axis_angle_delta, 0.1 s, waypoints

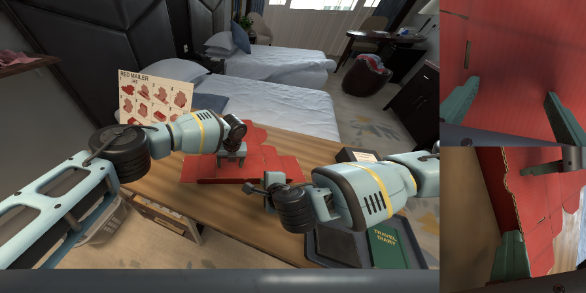R 444 -156 67, 70 0 -71, 71 0 70, 0. L 557 -44 15, 1 0 -100, 1 -100 0, 80. Base. Head 0 47. Camera 182 0 530, 69 0 -73, 0 -100 0

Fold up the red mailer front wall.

right position: 1.5 0.0 -0.3; rotation: -0.20 0.98 -0.02 0.5
left position: -0.1 0.0 -1.7; rotation: -0.40 0.60 -0.69 1.2
base: 0.0 0.0 0.0
